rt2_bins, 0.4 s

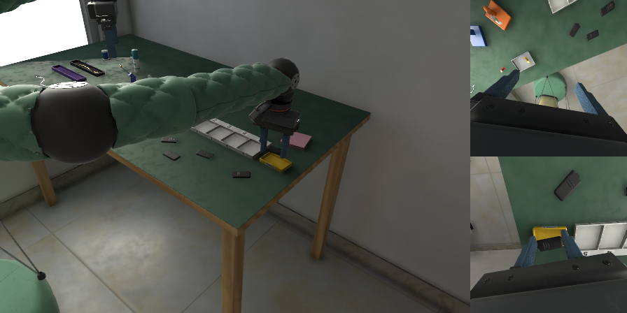R 1013 -107 817, 0 0 -100, -73 68 0, 48. L 619 171 1032, 0 0 -100, 0 -100 0, 110. Camera 719 -876 1358, 19 80 -57, 97 -22 2

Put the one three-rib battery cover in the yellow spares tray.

0 132 133 114 128 127 90 152 128 128 128 128 128 128 0
